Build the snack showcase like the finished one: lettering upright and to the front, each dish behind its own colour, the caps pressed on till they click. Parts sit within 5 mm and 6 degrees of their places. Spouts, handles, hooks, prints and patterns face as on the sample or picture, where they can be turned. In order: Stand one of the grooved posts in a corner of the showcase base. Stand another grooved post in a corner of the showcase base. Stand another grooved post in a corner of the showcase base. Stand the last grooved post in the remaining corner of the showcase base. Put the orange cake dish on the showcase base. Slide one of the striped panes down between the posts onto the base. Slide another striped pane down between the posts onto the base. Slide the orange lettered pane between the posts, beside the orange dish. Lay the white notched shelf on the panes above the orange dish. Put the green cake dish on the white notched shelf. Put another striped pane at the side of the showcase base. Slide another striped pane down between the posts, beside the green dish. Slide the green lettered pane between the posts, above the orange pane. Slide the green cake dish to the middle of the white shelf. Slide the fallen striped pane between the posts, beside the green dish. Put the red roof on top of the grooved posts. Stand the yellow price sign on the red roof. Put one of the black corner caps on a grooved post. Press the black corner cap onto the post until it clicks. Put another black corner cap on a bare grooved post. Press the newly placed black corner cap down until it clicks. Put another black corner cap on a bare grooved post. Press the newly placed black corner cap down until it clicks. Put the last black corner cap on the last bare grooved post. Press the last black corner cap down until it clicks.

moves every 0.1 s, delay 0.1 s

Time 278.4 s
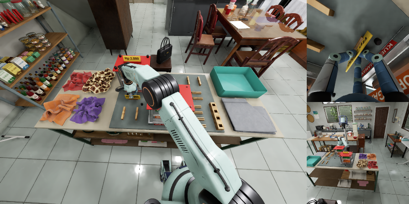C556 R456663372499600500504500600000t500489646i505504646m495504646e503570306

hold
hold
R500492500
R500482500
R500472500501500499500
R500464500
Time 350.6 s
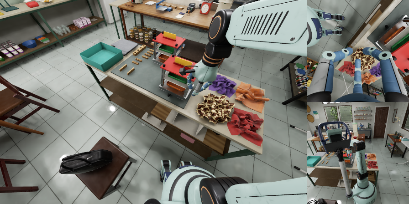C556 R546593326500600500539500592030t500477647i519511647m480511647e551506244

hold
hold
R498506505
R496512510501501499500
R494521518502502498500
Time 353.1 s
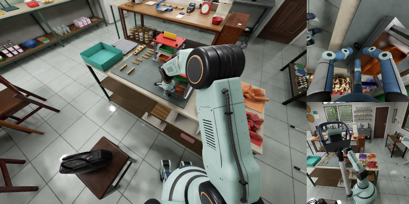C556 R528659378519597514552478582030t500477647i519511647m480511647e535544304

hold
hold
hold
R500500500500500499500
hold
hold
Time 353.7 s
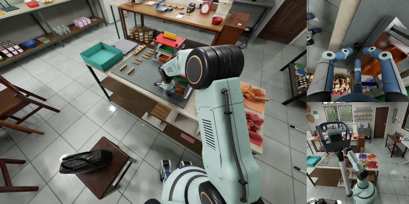C556 R528659378520597514552477582030t500477647i519511647m480511647e535544304

hold
R500507498
R500514497
R501517499
R503517502
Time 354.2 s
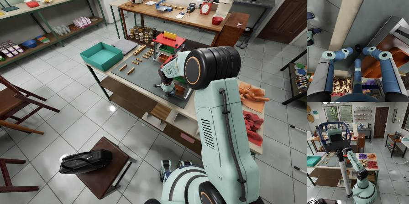C556 R528664377520597514552477582030t500477647i519511647m480511647e534546306

R503515502
R502511502
R501506501
hold
hold
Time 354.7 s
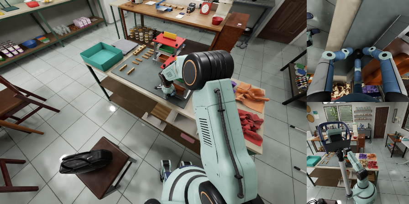C556 R529669378519597514552477582030t500477647i519511647m480511647e534550308

R501500501t500506500i494497500m506497500
Rt500504500i498499499m503499499
R501500501t500505498i493496497m507496497
Rt500507497i490494495m510494495
Rt500504501i497498501m503498501
Rt500500501i504502502m497502502
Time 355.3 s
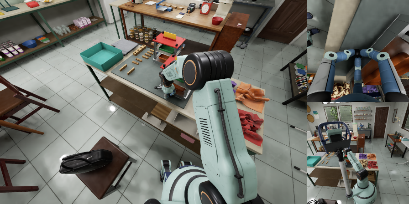C556 R530669378520597514552477582014t500484646i512507645m487507645e534550308

Rt500500499i501500500m500501500
Rt500503497i495497496m506497496
Rt500507497i491495496m509495496
hold
hold
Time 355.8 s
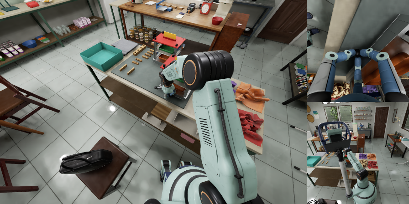C556 R530669378520597514552477582013t500485645i512507645m488507645e534550308

R499496499
R498490499
R497483498
R496480497500500501500
R496483497
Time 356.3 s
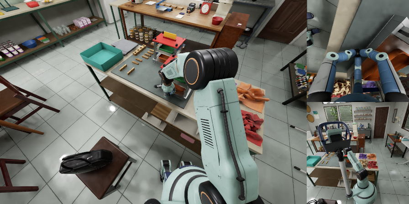C556 R529662377519597515552477582013t500485645i512507645m488507646e535545305

R497488498500500500500
hold
R500499500
hold
hold
R502493497
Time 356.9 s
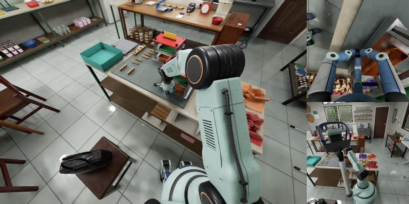C556 R528659377519597515552477582013t500485645i512507645m488507646e534544304

R504484493499500501500
R507473488498500503500
R510464484497500504500
R511456481497500504500
R512452479496500504500
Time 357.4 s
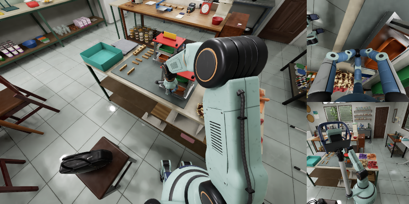C556 R531646371515598512553482583013t500485645i512507645m488507646e539532294

R513451478496500504500
R513450477496500504500
R513450477496500504500
R513451478496500504500
R513451479496500504500
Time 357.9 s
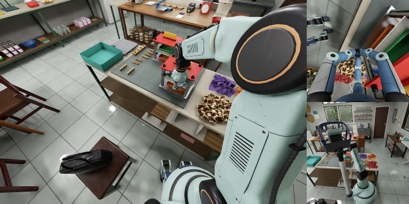C556 R539617357506600506554492584013t500485645i512507645m488507646e546518277

R513451478496500504500
R512455480496500504500
R510462483497500503500
R507472488498500502500
R505482493i494495497m506495497
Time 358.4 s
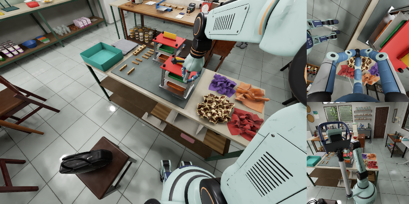C556 R544596347500600501554499584013t500485645i512507645m488507646e549511263

R502492497
hold
hold
hold
B500500499
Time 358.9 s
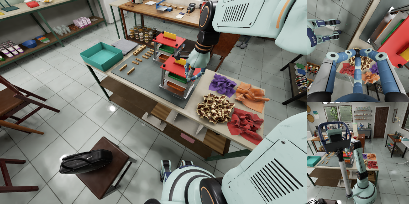C556 R545593346500600500554500584012t500485646i512506645m488507646e550511262

B500499495
B501498490
R501500500 B501497485
B501497479
B502496474
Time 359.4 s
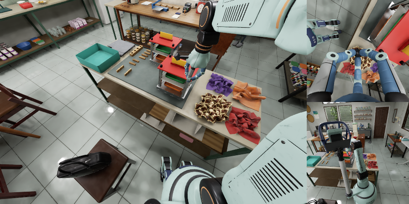C556 R545593346500600500554500584012t500485646i512506645m488507646e549511262

B502495469
B502494464
B502493458
B503493454
B503492451
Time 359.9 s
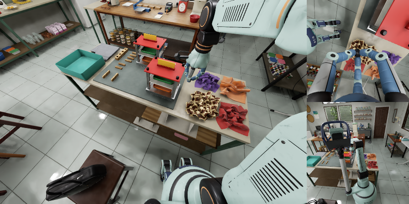C556 R545593346500600500554500584012t500485646i512506645m488507646e550511262

B503491446
B504491442
B504490438
B504489434
B504489430
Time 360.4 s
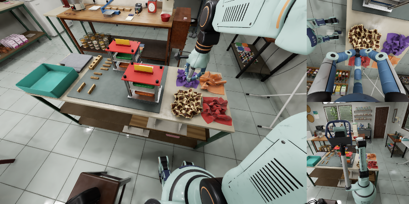C556 R545593346500600500554500584012t500485646i512506645m488507646e550511262

B504488427
B504487425
B504487422
B504487419
B505487418
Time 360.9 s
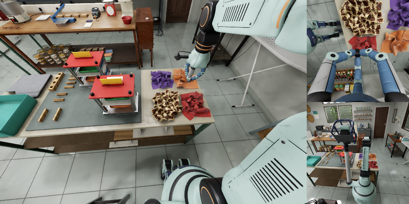C556 R545593346500600500554500584012t500485646i512506645m488507646e548511262

B505486417
B505486417
B504486415
B504486416
Ri495497498 B505486416
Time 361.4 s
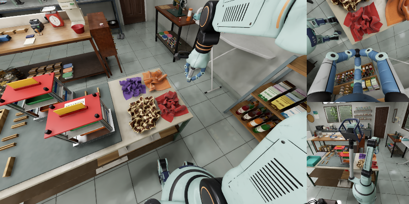C556 R545593346500600500554500584012t500485646i512506646m488507646e548511262

B505486414
B504487416
B504487416
B505486417
Ri494496497 B505486419
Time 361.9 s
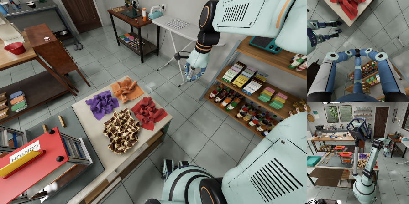C556 R545593346500600500554500584012t500485646i512507646m488507646e548511262

B504487422
B504488422
B504488424
B504488428
B504488430
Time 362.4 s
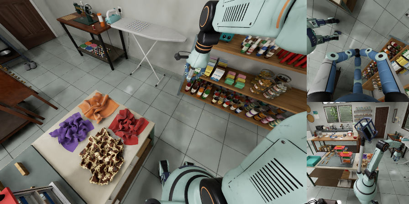C556 R545593346500600500554500584012t500485646i512507646m488507646e550511262

B504489434
B504490437
B504491442
B503491445
B503492451
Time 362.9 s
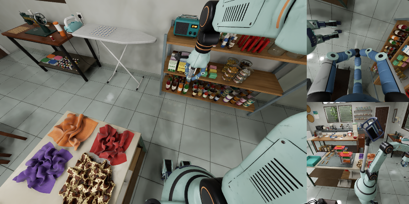C556 R545593346500600500554500584012t500485646i512507646m488507646e549511262

B503493454
B502494459
B502494464
B502495469
B502496474
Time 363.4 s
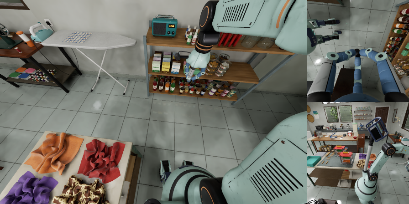C556 R545593346500600500554500584012t500485646i512507646m488507646e549511262

B501497480
B501497485
B501498490
B501499495
hold
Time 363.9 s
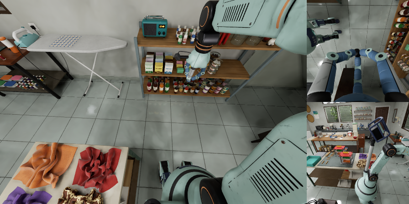C556 R545593346500600500554500584012t500485646i512507646m488507646e549511262

hold
hold
hold
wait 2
B503500502
B507500506
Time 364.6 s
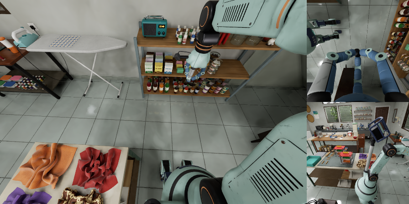C556 R545593346500600500554500584012t500485646i512507646m488507646e550511263

B512500510
B517500514
B521500517
B525500521
B529500524
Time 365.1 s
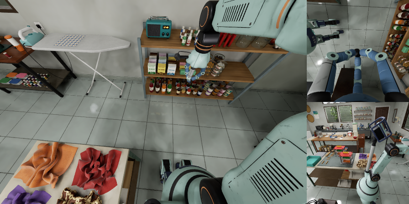C556 R545593346500600500554500584012t500485646i512507646m488507646e550511264

B534500528
B537500531
B541501534
B545501537
B550501541
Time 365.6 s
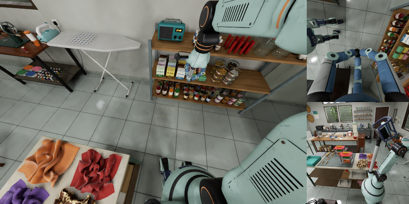C556 R545593346500600500554500584012t500485646i512507646m488507646e549511266

B552501543
B554501545
B557501547
B560502550
B563502552
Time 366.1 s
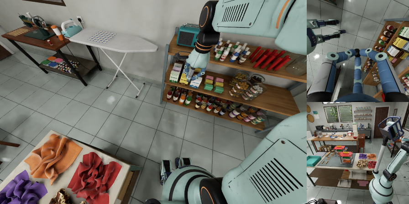C556 R545593346500600500554500584012t500485646i512507646m488507646e549511266

B567502555
B568502556
B569503557
Ri494495496 B571503559
B572503560
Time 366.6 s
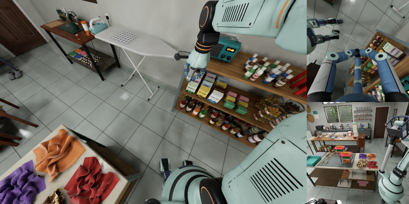C556 R545593346500600500554500584012t500485646i512506646m488507646e549511267

B573503560
B575503562
B575503563
B574503562
B574503561
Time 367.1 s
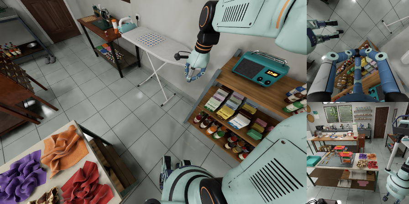C556 R545593346500600500554500584012t500485646i512506646m488507646e549511262

B574503561
B574503561
B573503561
B571502559
B571502559
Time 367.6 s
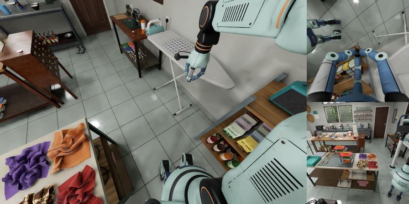C556 R545593346500600500554500584012t500485646i512506646m488507646e550511263

B568502556
B567503556
B565502554
B561502550
B559502549
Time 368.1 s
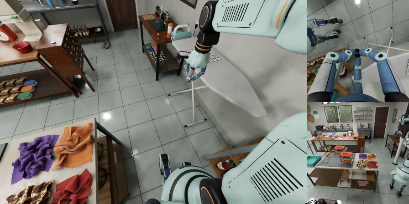C556 R545593346500600500554500584012t500485646i512506646m488507646e549511262

B557501548
B554501544
Ri494497497m505495497 B550501541
B546501538
B542501535
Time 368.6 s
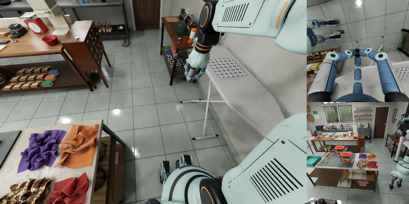C556 R545593346500600500554500584012t500485646i512506646m488506646e549511264

B540500533
B536500530
B532500527
B527500523
B523500519
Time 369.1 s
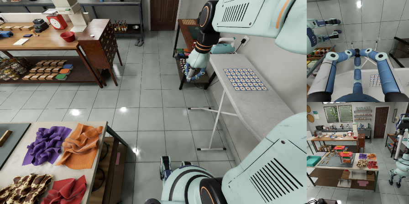C556 R545593346500600500554500584012t500485646i512507646m488506646e549511263

B519500515
B515500512
B510500509
B505500504
hold
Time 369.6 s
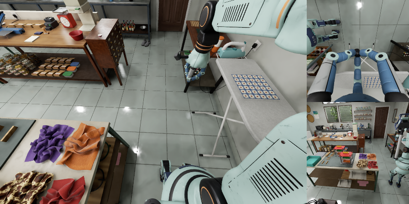C556 R545593346500600500554500584012t500485646i512507646m488506646e550511262

hold
Ri495495497m506496497
hold
hold
hold
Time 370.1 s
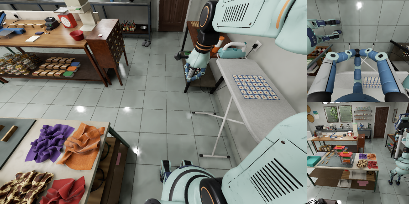C556 R545593346500600500554500584012t500485646i512506646m488506646e550511262

B504500503
B508500507
B513500510
B518500514
B522500518
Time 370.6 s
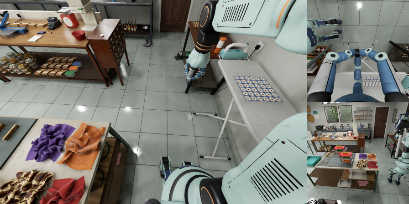C556 R545593346500600500554500584012t500485646i512506646m488506646e550511264

B526500521
B530501524
B534501527
B538501531
B542501533
